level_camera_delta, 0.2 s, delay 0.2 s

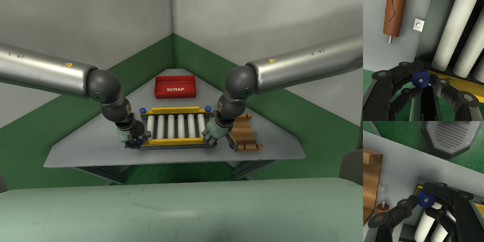R 140 545 241, 0 100 0, -91 0 -43, 24, tips 0 -17 144, 23 8 144, 0 25 148, -23 8 144. L -179 546 229, 1 100 0, 97 -1 25, 24, tips 0 17 144, 23 -10 144, 0 -25 147, -23 -7 143. Base. Head -2 59. Camera 635, 0 86 51, 100 0 0

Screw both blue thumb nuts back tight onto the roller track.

R501500497500592500484t500524488i500496499m500473490r500495497 L499500497501592500484t500472485i500509497m500531488r500506498 B500500500 E500500
